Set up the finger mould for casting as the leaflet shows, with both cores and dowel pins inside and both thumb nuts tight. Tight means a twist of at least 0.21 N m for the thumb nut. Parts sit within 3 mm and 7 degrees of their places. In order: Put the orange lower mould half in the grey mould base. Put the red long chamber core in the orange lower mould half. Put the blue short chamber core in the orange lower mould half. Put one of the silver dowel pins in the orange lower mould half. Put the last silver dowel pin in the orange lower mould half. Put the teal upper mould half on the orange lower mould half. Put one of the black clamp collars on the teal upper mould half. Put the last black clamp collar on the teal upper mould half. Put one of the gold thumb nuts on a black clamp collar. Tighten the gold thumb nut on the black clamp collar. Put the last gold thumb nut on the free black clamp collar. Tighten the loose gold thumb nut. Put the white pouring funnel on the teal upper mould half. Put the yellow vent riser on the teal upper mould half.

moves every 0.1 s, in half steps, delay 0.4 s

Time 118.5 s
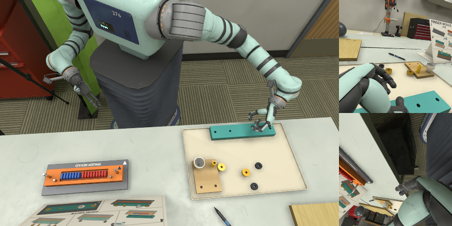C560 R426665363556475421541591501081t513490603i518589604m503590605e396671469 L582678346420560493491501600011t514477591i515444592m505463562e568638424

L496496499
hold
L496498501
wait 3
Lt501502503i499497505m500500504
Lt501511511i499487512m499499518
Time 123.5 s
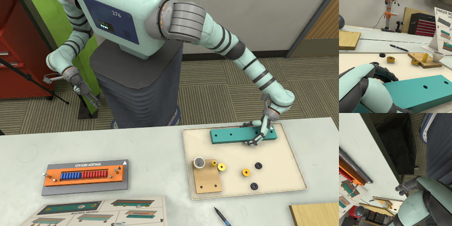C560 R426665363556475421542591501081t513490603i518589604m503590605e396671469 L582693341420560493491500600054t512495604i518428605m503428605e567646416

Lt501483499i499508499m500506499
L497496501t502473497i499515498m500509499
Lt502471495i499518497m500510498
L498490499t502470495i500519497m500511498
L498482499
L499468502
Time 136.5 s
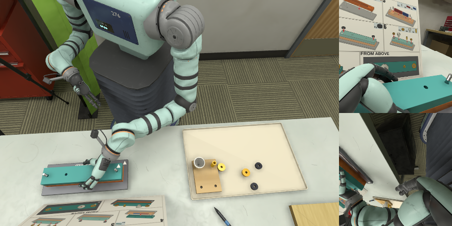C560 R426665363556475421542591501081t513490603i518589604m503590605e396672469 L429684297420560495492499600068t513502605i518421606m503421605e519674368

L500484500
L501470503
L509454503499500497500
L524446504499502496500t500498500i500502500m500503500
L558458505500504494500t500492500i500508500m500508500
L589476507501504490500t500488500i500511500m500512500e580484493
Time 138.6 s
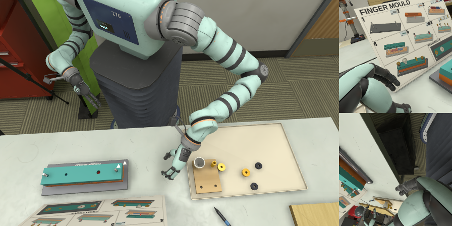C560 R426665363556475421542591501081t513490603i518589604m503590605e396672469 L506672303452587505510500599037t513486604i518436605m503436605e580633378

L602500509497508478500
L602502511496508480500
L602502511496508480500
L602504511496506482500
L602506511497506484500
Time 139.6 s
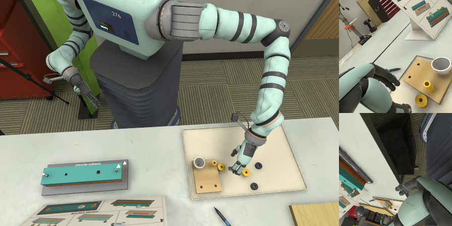C560 R426665363556475421542591501081t513490603i518589604m503590605e396672469 L564675307487599503525500597038t513486604i518436605m503436605e588611397

L561516506499504491500
L539518505498502493500
L520520503498500493500
L508512503
hold
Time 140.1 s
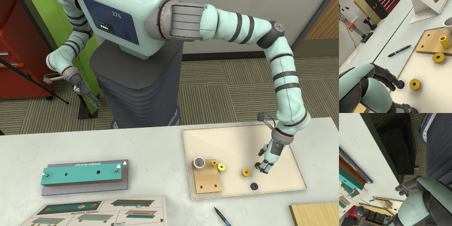C560 R426665363556475421542591501081t513490603i518589604m503590605e396672469 L588679309497600501530500595038t513486604i518436605m503436605e586617399

hold
hold
hold
hold
L497496501
hold
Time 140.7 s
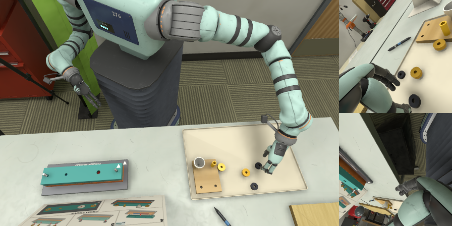C560 R426665363556475421542591501081t513490603i518589604m503590605e396672469 L591683309500600500530500595038t513486604i518436605m503436605e586619399

hold
L498514499
L498534499
L499536502
L497530501
L497526501
L499522502
L499516502
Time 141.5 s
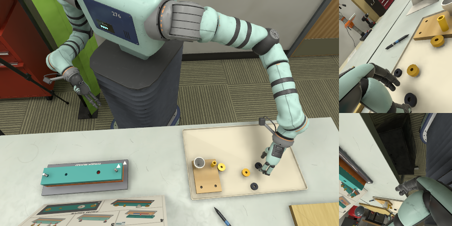C560 R426665363556476421542591501081t513490603i518589604m503590605e396672469 L591689309499600500530500595038t513486604i518436605m503436605e585623398

L499508502
L499502502
hold
hold
Lt500497500i500503500m500503500
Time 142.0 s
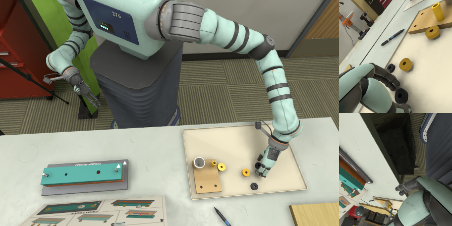C560 R426665363556475421542591501081t513490603i518589604m503590605e396672469 L591695309500600500530500595037t513486604i518436605m503436605e583628398

Lt500495500i500505500m500505500
hold
Lt500495500i500505500m500505500
Lt500495500i500506500m500505500
Lm500505500
Lt500495500i500506500m500505500
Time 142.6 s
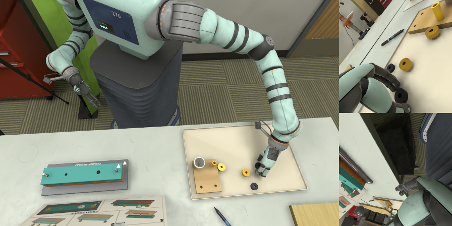C560 R426665363556475421542591501081t513490603i518589604m503590605e396672469 L590694309500600500530500595032t512483604i518438605m503440605e583628397

Lt500495500i500507500m500505500
L499502502t500495500i500507500m500505500
Lt500500499i500508500m500500499
Lt500500499i500508499m500499499
Lt500494499i500505499m500503499
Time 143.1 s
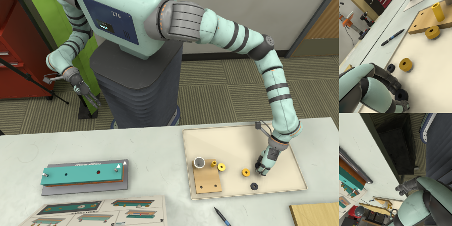C560 R426665363556475421542591501081t513490603i518589604m503590605e396672469 L590694309499600500530500595022t513479605i518443606m503446606e583628397

Lt501489498i500506497m500505499
Lt501485497i499507497m500506499
hold
L499496502
L499488502t501488497i500507498m501506498
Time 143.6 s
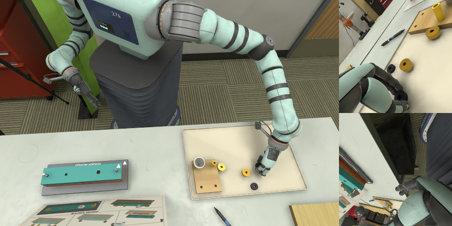C560 R426665363556475421542591501081t513490603i518589604m503590605e396672469 L590694309499600500530501595018t513478605i518448606m503447605e583628397

L500474500t501490497i500506498
L499462502t500491498i500505499m501505498
L497456503
L497460501
L500476500
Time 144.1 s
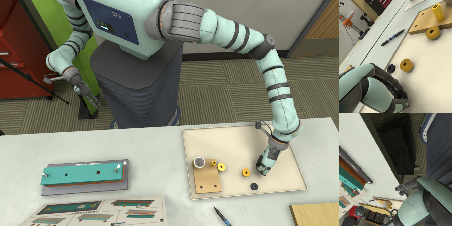C560 R426665363556476421541591501081t513490603i518589604m503590605e396672469 L591692309500600500530500595017t513477605i518449605m503447606e584626398

L500490500
hold
hold
L485478501500508500500
L468460500498518499500
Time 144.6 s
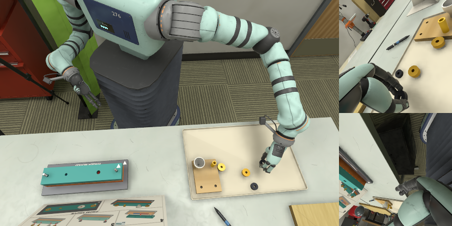C560 R426665363556476421542591501081t513490603i518589604m503590605e396672469 L591685309500600500530500595018t513478605i518449606m504447606e585621399

L446458498499524497500
L421462496500528500500t501489497i500505498m500506498
L405468495500534500500t500490498m500505498
L395472492500540500500t501489497
L393476493500544500500t501488497i499506498m500506497
L392480495500548500500
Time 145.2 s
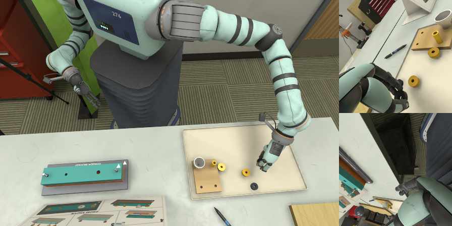C560 R426665363556475421542591501081t513490603i518589604m503590605e396672469 L582678309501600499543500590017t513478605i518449606m504447606e587617399

L393480493499554502500t500487497
L394482494499556502500t500488497
L396484494499556502500
L401486494499558502500
L405488495500558500500
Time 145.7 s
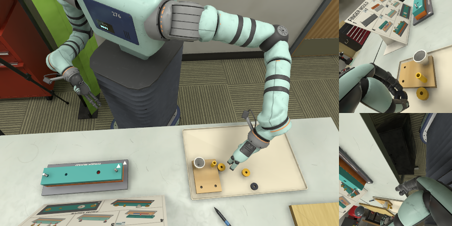C560 R426665363556475421542591501081t513490603i518589604m503590605e396672469 L553672307501600499576500565017t513478605i518449605m503447605e588614389

L405488495500556500500
L405488495499558502500
L405488493499558502500
L403490494499556502500
L398490495497556503500e440532408
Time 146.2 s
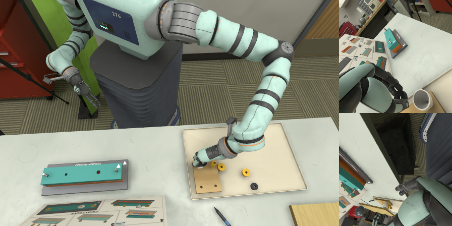C560 R426665363556476421542591501081t513490603i518589604m503590605e396672469 L526669305501600498599500517017t513477605i518449605m503447605e584613367

L396490494497556503500e430546413
L393492493499554502500e413548409
L390494494499548502500e406546417
L392494495497544501500
L396496496497538501500
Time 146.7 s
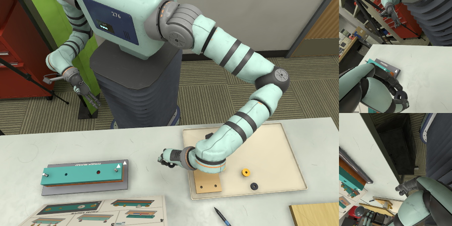C560 R426665363556476421542591501081t513490603i518589604m503590605e396672469 L499668304499600498593500463017t513477605i518449605m503447605e570619341

L402498496499532502500t499488497m501506498
L417504497499528502500
L433510498497524501500
L460516499497516501500
L485520501499508502500
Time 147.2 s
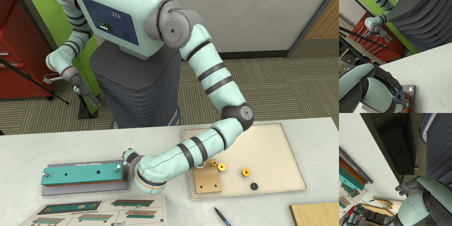C560 R426665363556476421542591501081t513490603i518589604m503590605e396672469 L469668302497600498569501428017t513477605i518449605m503447605e542628322

L497514501t499490497i500504499
L501502503t499491498i500503499m500506498
hold
Lt500491498
hold
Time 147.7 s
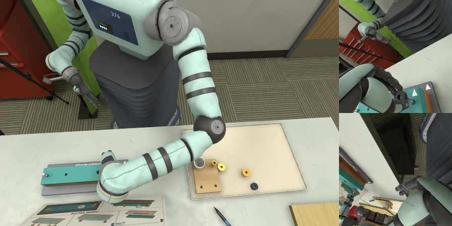C560 R426665363556475421542591501081t513490603i518589604m503590605e396672469 L457672301496600499556501417017t512477605i518449605m503447605e530632319

hold
L501498503
hold
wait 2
L503498503
L506498502
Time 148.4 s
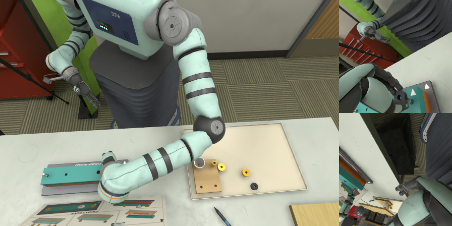C560 R426665363556475421542591501081t513490603i518589604m503590605e396672469 L457673301496600499556501417018t512478605i518449605m503447605e531632319

L504500501
L499502502
L499502502
L499500502498500499500
L499500502
L501500503
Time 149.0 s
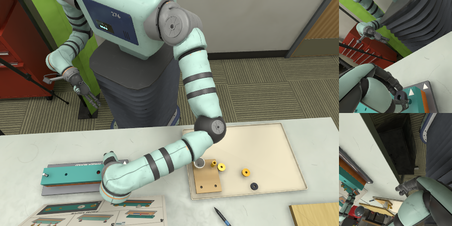C560 R426665363556475421542591501081t513490603i518589604m503590605e396672469 L458674301496600499556501417018t512478605i518449605m503447605e531632319

L501500503t501490498
hold
hold
hold
L499502502
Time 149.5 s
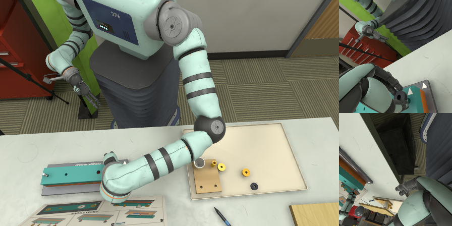C560 R426665363556475421542591501081t513490603i518589604m503590605e396672469 L458674301496600498556501417017t512478605i518449605m503447605e531633319

L501510503
L501512503
L501514503
L501512503
L501508503
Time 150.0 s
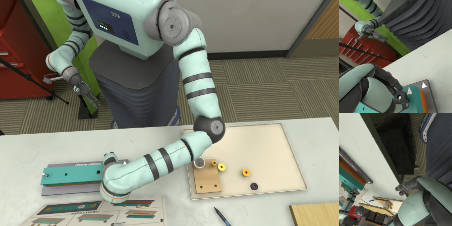C560 R426665363556475421542591501081t513490603i518589604m503590605e396672469 L458676301496600498556501417017t512478605i518449605m503447605e531634320

L501506503
Li500504499
Lt501489497m501507497
L501498503t501488497i500505499
hold
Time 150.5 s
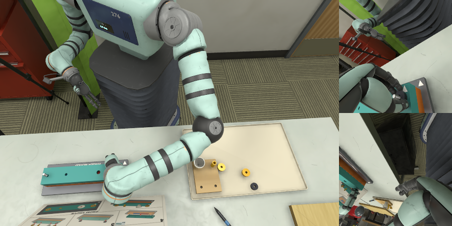C560 R426665363556475421542591501081t513490603i518589604m503590605e396672469 L458679301496600498557501418017t512477605i518449605m503447605e530635321

hold
Lt501491498i499503499m500506498
Lt500497499i500501499m500502499
Lt500501500i500499500m500499500
Lt500501500i500499500m500499500
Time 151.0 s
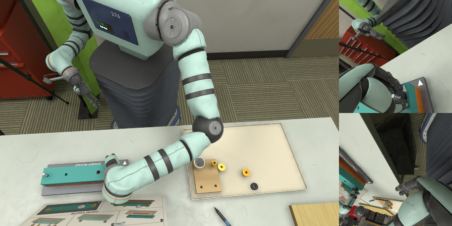C560 R426665363556475421542591501081t513490603i518589604m503590605e396672469 L458680301496600498557501418017t512477605i518449605m503447605e530635321

L499498502t500502500i500498500m500498500
Lt500502500i500497500m500498500
L499496502t500506500i500492500m500494500
Li500491500m500493500
Lt501503500
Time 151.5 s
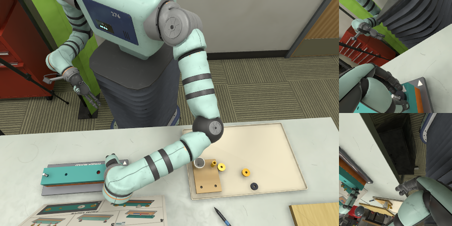C560 R426665363556475421542591501081t513490603i518589604m503590605e396672469 L458680301496600498557501417020t512479605i518448605m503445606e530635321

hold
hold
hold
Lm501500500
hold
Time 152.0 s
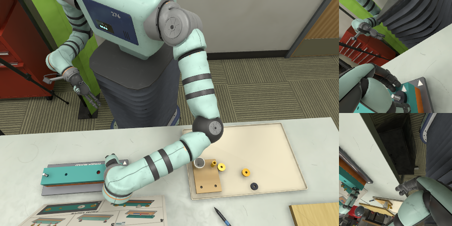C560 R426665363556475421542591501081t513490603i518589604m503590605e396672469 L458680301496600498557501417034t513484605i518438605m503437605e530635321

L499494502
L499484502
L501470503500498500500
L508460503500492500500
L519456500500482500500t500502500i500497500m500498500
L545466498500464500500
L571480497502450501500
L582488494502444501500e593488551
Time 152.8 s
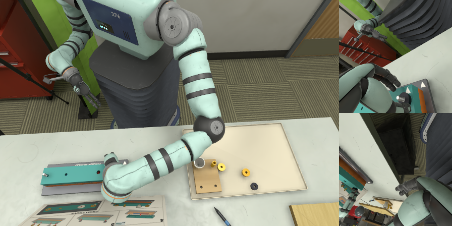C560 R426665363556475421542591501081t513490603i518589604m503590605e396672469 L458674301496600498559500419034t513484605i518438605m504437605e532633320

L582492494500444500500
L577494497500444500500
L569496496501444498500
L563496496501444498500
L560498497500444500500
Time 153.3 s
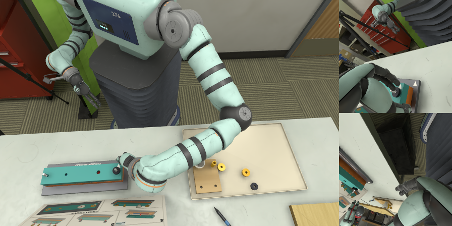C560 R426665363556475421542591501081t513490603i518589604m503590605e396671469 L477669299497600497588501453038t513486605i518435605m504435606e555628330

L558498497500444500500
L556498498502446501500e542470550
L551498498500446500500
L549498498500444500500
L549498498500444500500
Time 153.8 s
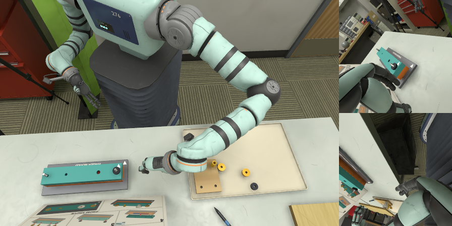C560 R426665363556475421542591501081t513490603i518589604m503590605e396671469 L495669298500600496600501506038t513486605i518435605m504435606e573618345

L549498500501444498500e522486541
L547498499501444498500
L546498496500444500500
L545498498500444500500
L547500499501442498500
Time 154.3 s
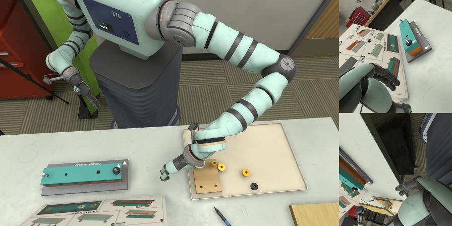C560 R426665363556475421542591501081t513490603i518589604m503590605e396672469 L509669297501600497583501556038t513486605i518435605m504435606e581610358

L547500499501442498500
L545500498498444499500e501534528
L545500498498444499500e499534523
L545500498501442498500e498524512
L547500497501442498500
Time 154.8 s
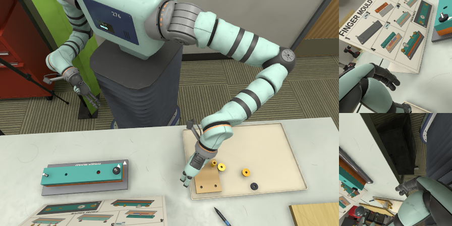C560 R426665363556476421542591501081t513490603i518589604m503590605e396672469 L522670295501600499541500591038t513486605i518435605m504435606e584614367

L547500497501444498500
L547500499501444498500
L547502499500442500500
L549502498500442500500
L552502496501444498500
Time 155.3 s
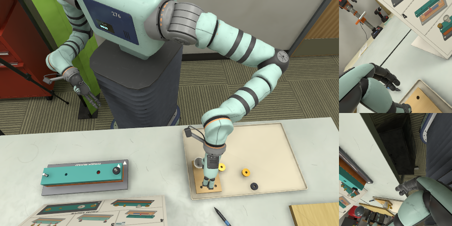C560 R426665363556476421542591501081t513490603i518589604m503590605e396672469 L535670294501600499489501599038t513486605i518435605m504435606e584620371

L556504498501444498500
L556504498501444498500
L558504498503444499500
L562506498502442501500
L566508497500442500500
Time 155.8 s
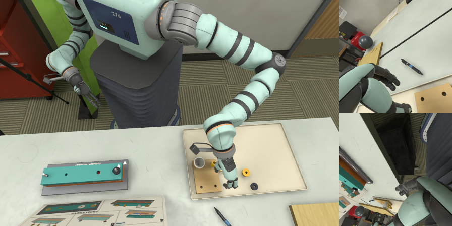C560 R426665363556476421542591501081t513490603i518589604m503590605e396672469 L550672293500600499439501579038t513486605i518435605m504435606e583623369

L571510497501444498500
L573514495501446498500
L573518497501448498500
L559520499503456499500
L545522498500464500500
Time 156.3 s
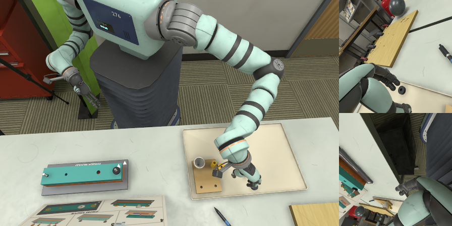C560 R426665363556476421542591501081t513490603i518589604m503590605e396672469 L568674291500600499407500536038t513486605i518435605m504435606e581624366

L525522500500474500500
L510520501501484498500
hold
hold
L499496504500500500500
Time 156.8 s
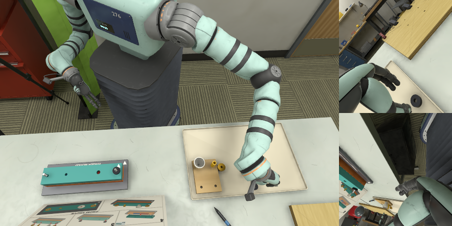C560 R426665363556476421542591501081t513490603i518589604m503590605e396672469 L582681290500600500400500498038t513486605i518435605m504435606e578627361

hold
L499500502
L499516502
L499532504
L499536504
L499530504
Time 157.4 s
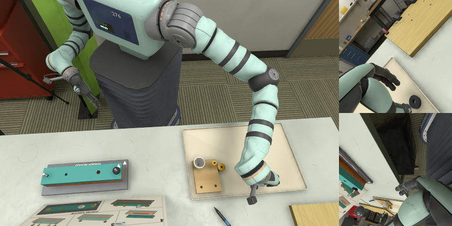C560 R426665363556476421542591501081t513490603i518589604m503590605e396672469 L583683290500600500400500494038t513486605i518435605m504435606e577628360

L499526504
L499522502
L499514502
L499508502
hold
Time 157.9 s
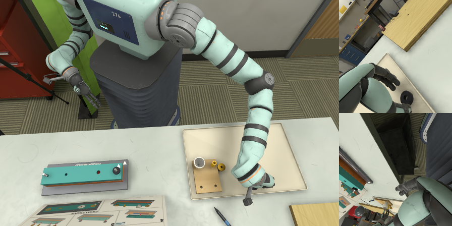C560 R426665363556476421542591501081t513490603i518589604m503590605e396672469 L583692290500600500400500494038t513486605i518435605m504435606e575633360

hold
hold
Lt500496500i500503500m500503500
Lt500494500i500505500m500505500
hold
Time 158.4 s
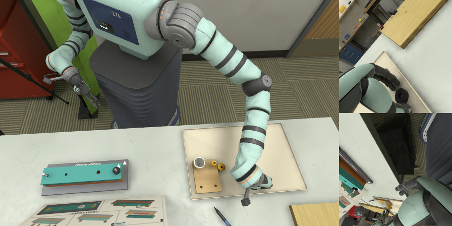C560 R426665363556475421542591501081t513490603i518589604m503590605e396672469 L583694290500600500400500495038t513486605i518435605m504436605e575634360

Lt500494500i500505500m500505500
Lt500494500i500505500m500505500
L501502503500500500500t500494500i500505500m500505500
Lt500494500i500505500m500505500
Lt501493499i500505500m500505500
Lt500492499i500505500m500505500
Lt500492499i500505500m500505500
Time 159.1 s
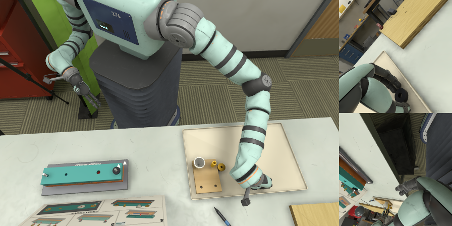C560 R426665363556475421542591501081t513490603i518589604m503590605e396672469 L583694290500600500400500495027t512483605i518443605m504443605e575634360

Lt500494499i499502499m500501499
Lt501490498i499504499m500502499
Lt501486496i499506497m500503498
hold
L501500503t501486497i500507498m500505498
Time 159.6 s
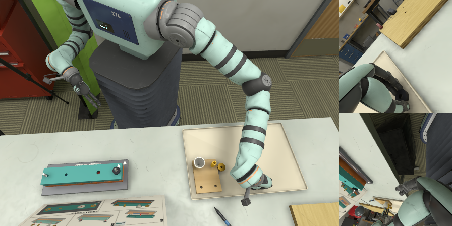C560 R426665363556475421542591501081t513490603i518589604m503590605e396672469 L583694290500600500400500495020t512481605i518448606m504448606e575634360

L501494503
L501488503
L499474502t500489497i499506498
L499460504t500491498i499505499m500504499
L499456504
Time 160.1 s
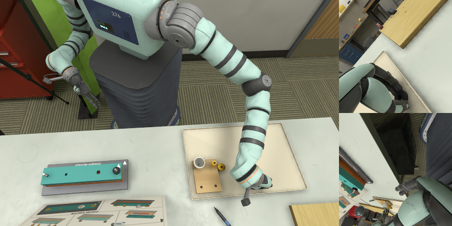C560 R426665363556475421542591501081t513490603i518589604m503590605e396672469 L583694290500600500400500495018t513479605i518449605m504448605e575634360

L499460504
L499474502i500505498m500505498
hold
hold
hold
